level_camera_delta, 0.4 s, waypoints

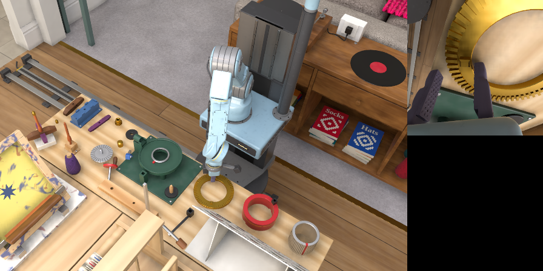R 92 1402 928, 1 100 0, 10 0 -99, 44. Base. Camera 1423, 3 77 63, 100 -4 0

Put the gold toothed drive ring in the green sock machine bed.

R500503502500500500500 B500500500
